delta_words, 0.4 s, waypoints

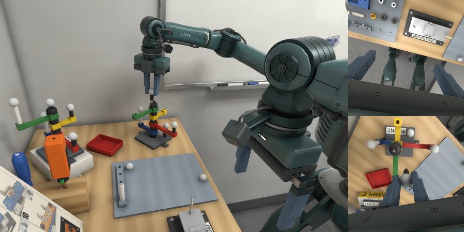R -62 321 772, -1 100 0, 92 1 -40, 22. L 154 283 285, 0 100 0, -29 0 96, 110. Base. Camera 555, 2 47 88, 100 -5 0

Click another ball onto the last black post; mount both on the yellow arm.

R right 36 down 25 away 80 cw 4 close 22 L right 0 tipaway 0 B500500500
